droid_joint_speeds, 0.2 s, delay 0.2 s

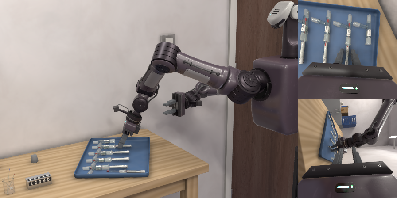R joints 67 -8 -69 44 -45 48 125, 494 294 149, -34 94 0, 0 0 100, 30. L joints -42 125 12 97 -53 -6 1, 500 529 23, 22 39 -89, 86 -50 0, 24. Torso joints 640. Camera -916 1176 633, 84 -47 -25, -50 -87 -3

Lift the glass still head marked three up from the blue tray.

[0.00, 0.00, 0.00, 0.00, 0.00, 0.00, 0.00, 0.73, 0.13, 0.10, 0.05, -0.01, -0.15, 0.11, 0.02, 0.73, 0.000]
